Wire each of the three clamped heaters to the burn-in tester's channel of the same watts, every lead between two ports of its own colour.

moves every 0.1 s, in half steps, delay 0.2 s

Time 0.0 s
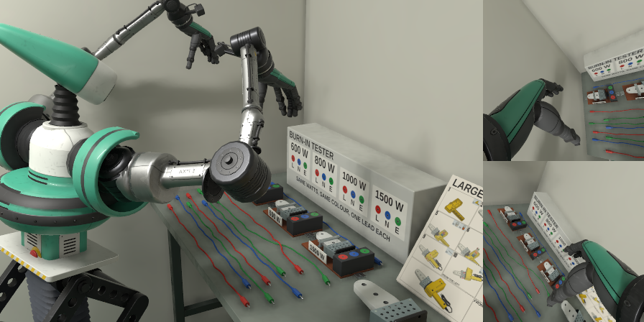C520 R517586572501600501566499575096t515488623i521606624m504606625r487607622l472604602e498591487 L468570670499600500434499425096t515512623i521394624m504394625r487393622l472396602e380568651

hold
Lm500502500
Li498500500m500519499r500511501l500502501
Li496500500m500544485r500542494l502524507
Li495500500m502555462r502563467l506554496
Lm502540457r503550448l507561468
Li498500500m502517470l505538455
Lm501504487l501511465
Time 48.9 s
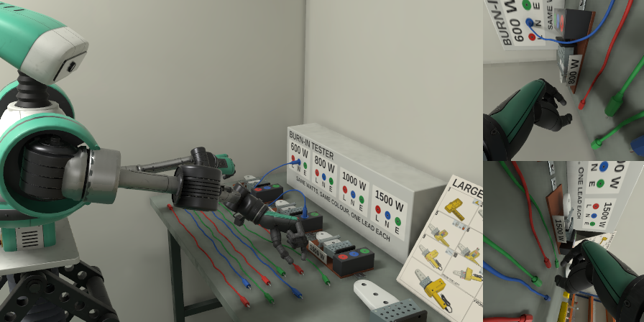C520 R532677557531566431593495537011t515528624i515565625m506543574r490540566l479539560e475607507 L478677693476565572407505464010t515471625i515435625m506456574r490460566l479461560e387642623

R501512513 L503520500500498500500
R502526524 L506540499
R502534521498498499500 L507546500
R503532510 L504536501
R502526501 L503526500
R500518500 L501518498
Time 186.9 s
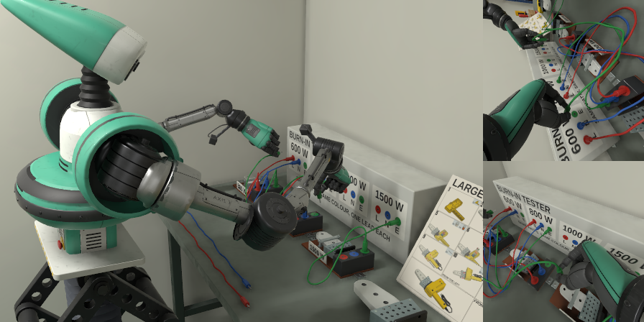C520 R554649602463584538577506563002t514533625i516557626m507543568r490541560l478541555e511620493 L526646667560567544451488586002t513466625i516443627m507456568r490458560l478459555e407620641

R505562521 L543524519r500500499
R497536508i501493498 L522516511
R498512503 L506504505502498501500
Rt501505498i501494498 L499500502t501492498
Lt501493498i501507498
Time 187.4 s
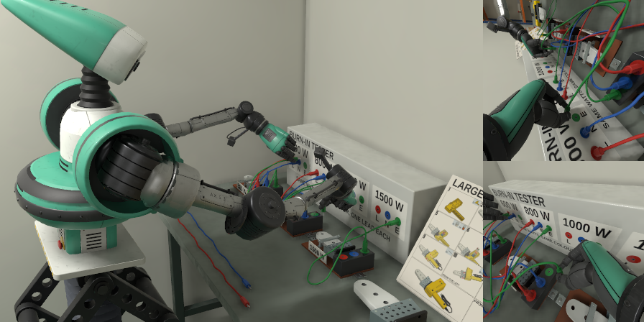C520 R558663609457577547576503565002t514534625i516557626m507544567r490541560l479540554e505622506 L539652671565567536463487592001t513466625i516443627m507456567r490458560l478459555e430615635

Rm500499501r500500501l500500501 Lm500500501r500500501
Rt501506499
R501498498
L499500502
hold
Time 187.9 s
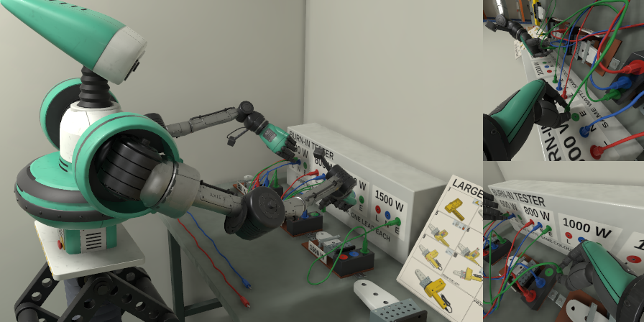C520 R558663609457577547577503564002t514533624i516557626m507544568r490541560l479540555e505622506 L539652671564567536463486592001t513466625i516443627m507456568r490459560l478459555e430615635

hold
hold
R489496522502500507500 L503522502503488492500
R477496542503500512500 L508542506506480485500
R472504549502500511500t501507498i500495498 L515546511505482486500
R478514536500500507500 L521530513504488491500
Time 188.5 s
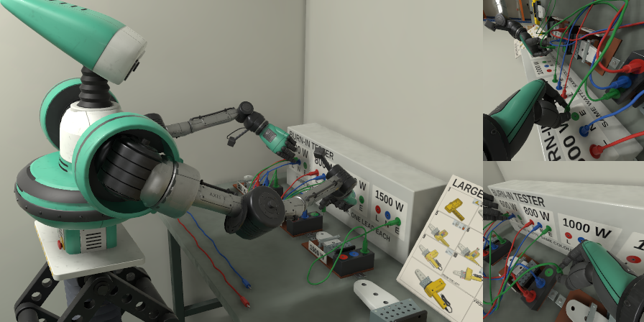C520 R558663609457577547577503564002t514533625i516557626m507543568r490541561l478540555e505621507 L539652672565567537462486591001t513466625i516443627m507456568r490459560l478459555e429617635

R489512519 L515516506
hold
hold
hold
hold
